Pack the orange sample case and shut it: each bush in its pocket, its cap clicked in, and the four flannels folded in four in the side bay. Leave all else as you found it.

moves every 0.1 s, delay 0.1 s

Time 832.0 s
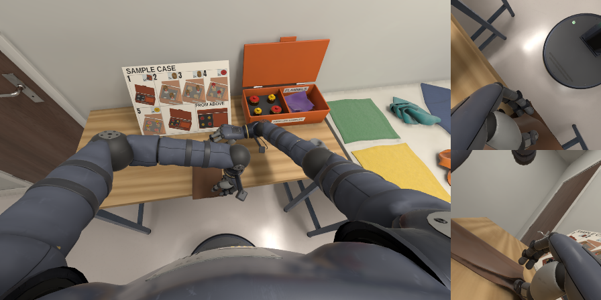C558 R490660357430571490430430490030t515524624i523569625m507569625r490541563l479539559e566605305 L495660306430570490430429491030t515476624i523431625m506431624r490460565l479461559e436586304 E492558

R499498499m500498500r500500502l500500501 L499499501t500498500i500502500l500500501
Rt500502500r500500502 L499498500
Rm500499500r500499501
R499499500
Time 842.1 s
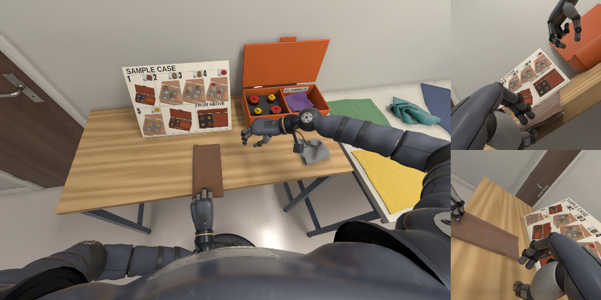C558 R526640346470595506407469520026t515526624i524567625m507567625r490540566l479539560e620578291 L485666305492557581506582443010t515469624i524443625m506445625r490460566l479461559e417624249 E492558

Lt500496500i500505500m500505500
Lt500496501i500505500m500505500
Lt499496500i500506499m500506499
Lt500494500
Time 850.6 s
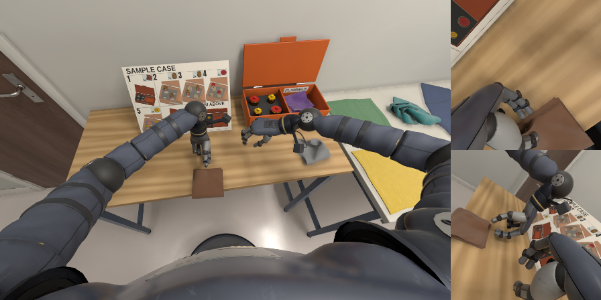C558 R526640346470595506407469520026t515526624i524567625m507567625r490540566l479539560e620578291 L482655335504569428504427431028t515475624i523432626m506431625r490460566l478461559e426598294 E492558

L491482505510503500500
L491482504510503500500
L492484503509503500500
L494487502507502500500
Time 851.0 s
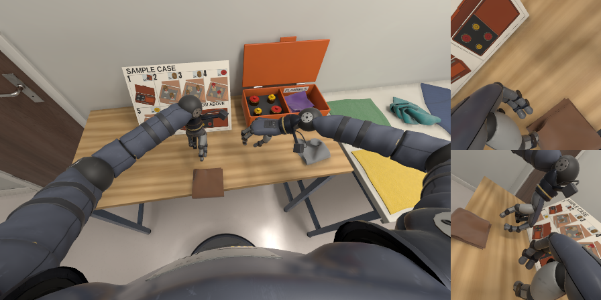C558 R526640346470595506407469520026t515526624i524567625m507567625r490540566l479539560e620578291 L478648338500579438501438421028t515475624i523432626m506431625r490460566l478461559e419596292 E492558

L497492501504501500500
L499497500
hold
hold
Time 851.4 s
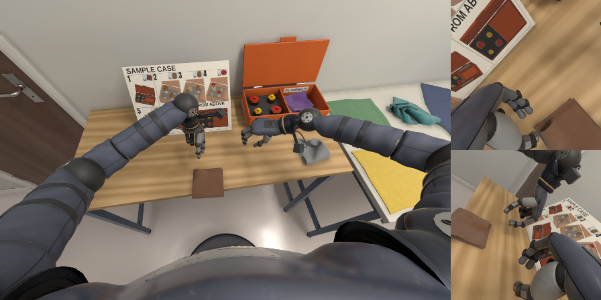C558 R526640346470595506407469520026t515526624i524567625m507567625r490540566l479539560e620578291 L477645338499582443500443418028t515475624i523432626m506431625r490460566l478461559e417596292 E492558

Re500496502
Re500490506
Re500485509
R500500500e500482510
Re499482510
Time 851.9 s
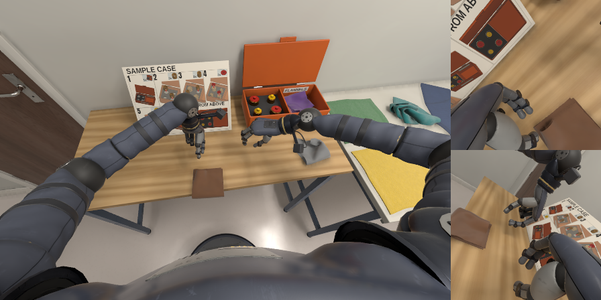C558 R526640346470595506407469520026t515526624i524567625m507567625r490540566l479539560e620573294 L477645338499582442500442418028t515475624i523432626m506431625r490460566l478461559e417596292 E492558

Re499483509
Re498484509
Re497485509
Re497485509
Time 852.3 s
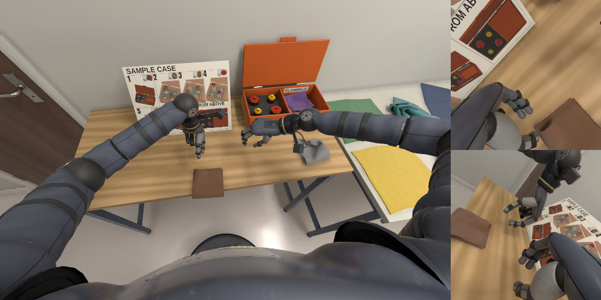C558 R526640346470595506407469520026t515526624i524567625m507567625r490540566l479539560e619566298 L477645338499582442500442418028t515475624i523432626m506431625r490460566l478461559e417596292 E492558

Re497486508
Re496487508
Re495488508
Re496488507
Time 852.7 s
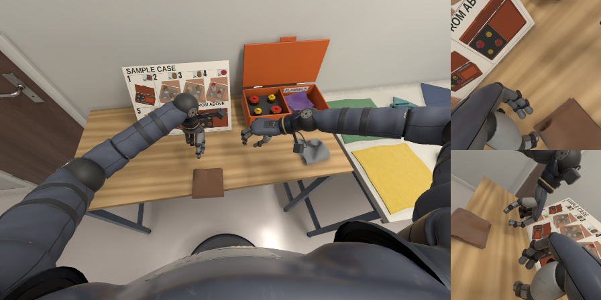C558 R526640346470595506407469520026t515526624i524567625m507567625r490540566l479539560e617560301 L477645338499582442500442418028t515475624i523432626m506431625r490460566l478461559e417596292 E492558

R499500498500501500500t500493500i500507500m500507500e497491505 L499500500
R496501494501504501500t500484500i500515500m500516500e501499499 L497498499502500500500
R494502488502507503500t500484500i500516500m500516500e505506493 L494496499504501500500
R491503483502510504500e508513488 L491495498505501500500
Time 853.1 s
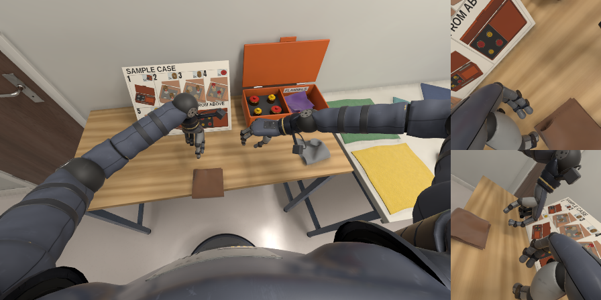C558 R525641345469595508408468523046t515517625i524577625m507578625r490540566l479539560e618559300 L476645338499583444500444417028t515475624i523432626m506431625r490460566l478461559e415596291 E492558

R489504480503512504500 L489494497506501500500
R487505476504514505500 L487493496507501499500
R486505474504515506500 L487492497508502499500
R486505474504516506500 L486492497508502500500
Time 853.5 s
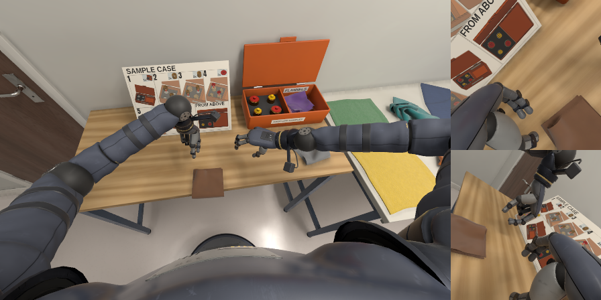C558 R520642336465592518416461538060t515509624i524584625m507584625r490540566l479539560e622569292 L471642338499588452498452412028t515475624i523432626m506431625r490460566l478461559e408596287 E492558

R486506474504516506500 L486493496508502500500
R485506474504516506500 L486493496508502499500e480495489
R484506474504516506500 L486492497508502499500
R484506475505516506500 L485492497507502500500
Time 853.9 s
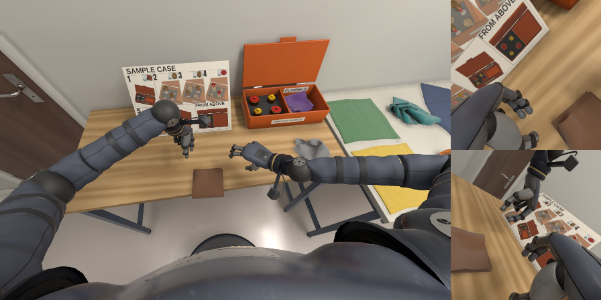C558 R514644326463588532431452554060t515509624i524584625m507584625r490540566l479539560e621585283 L465639337498593463495463407028t515475624i523432626m506431625r490460566l478461559e399594282 E492558

R484507477506516506500 L485494496507502500500
R483508478506516505500 L486494496508502499500
R483510478506516505500 L486494495507502499500
R482511480507516504500 L485494494507503499500
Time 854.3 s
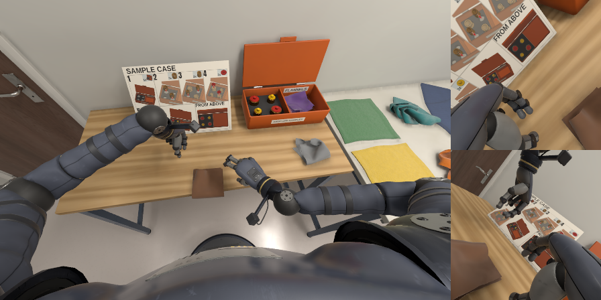C558 R507647317466581547449442564060t515509624i524584625m507584625r490540566l479539560e613601276 L459636336498597474492474404028t515475624i523432626m506431625r490460566l478461559e392592276 E492558

R482511481508515504500 L484494494507503499500
R482512483508515504500 L484495494507503499500
R481513483508515503500 L485495494507503499500
R481513484509515503500 L485495493507504499500
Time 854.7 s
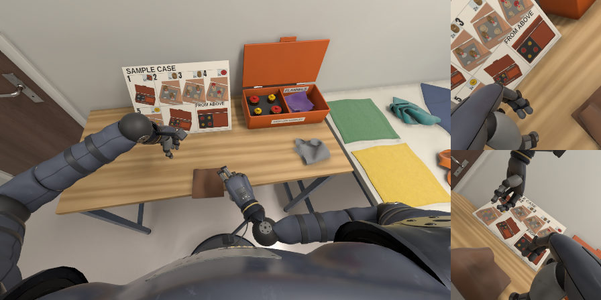C558 R500652310473573562468432566060t515509624i524584625m507584625r490540566l479539560e598617266 L452634334498599485487484402028t515475624i523432626m506431625r490460566l478461559e384590268 E492558

R481513484509515503500e457526479 L484496493506504499500
R481513484509515503500 L484496493506504499500
R481513486508514503500 L485496493506503499500
R482513490507512503500 L486495493507504499500
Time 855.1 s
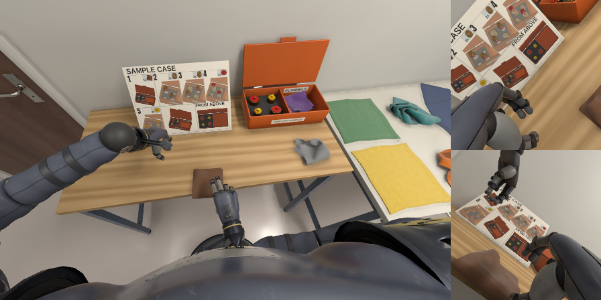C558 R493657303485563576486422561060t515509624i524584625m507584625r490540566l479539560e580627256 L446632331499600494481494402028t515475624i523432626m506431625r490460566l478461559e378586258 E492558

R484512497505510502500 L486496493507505499500
R487512507503506501500 L487497493506505498500
R490511514 L489497492505505498500
R493509517 L490497493505505499500
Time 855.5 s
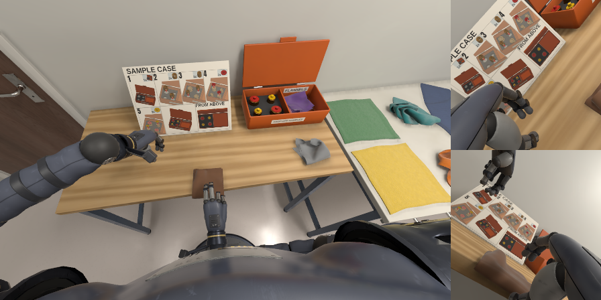C558 R487662304493557582495418557060t515509624i524584625m507584625r490540566l479539560e568630254 L440631328501600504475504403028t515475624i523432626m506431625r490460566l478461559e372581249 E492558

R495507513 L493498495504504499500
hold
hold
R501500500
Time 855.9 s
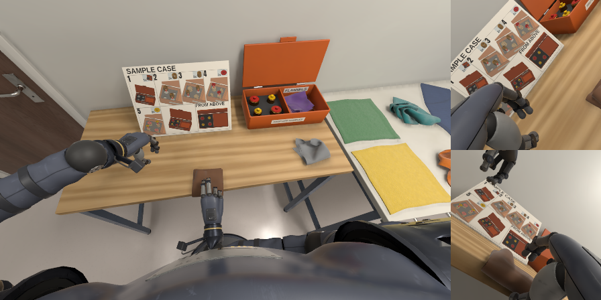C558 R485664308493557582495418557060t515509624i524584625m507584625r490540566l479539560e566630256 L438630327502600508470509405028t515475624i523432626m506431625r490460566l478461559e370578245 E492558

hold
hold
R500498501t500504500i500497500m500497500
R499495501t500512500i500489500m500489500 L500500499
